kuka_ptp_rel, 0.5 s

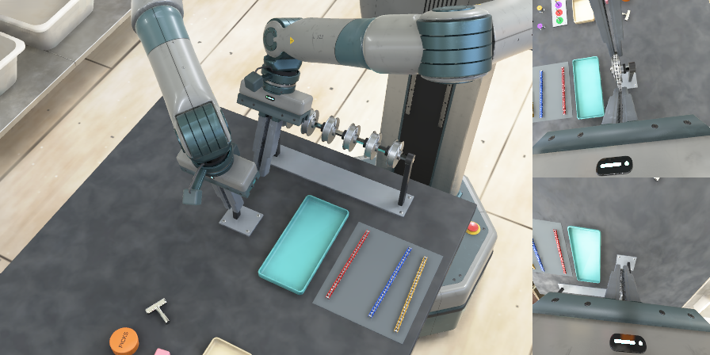R joints 105 20 -111 79 -61 88 -131, 631 -116 126, -25 -2 -97, 6 -100 0, 6. L joints 115 -5 -111 109 83 -72 118, 529 -122 121, 42 3 -91, 7 -100 0, 6. Torso joints 644. Camera 1279 389 1169, -54 -36 -77, -54 84 -2

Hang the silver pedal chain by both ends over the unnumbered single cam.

R: PTP_REL {A1 -0.06, A2 -0.09, A3 0.04, A4 -0.08, A5 0.05, A6 0.00, A7 0.02}
R: GRIP(26.0)
L: PTP_REL {A1 -0.02, A2 -0.01, A3 0.02, A4 0.02, A5 0.06, A6 -0.02, A7 -0.02}
L: GRIP(26.0)
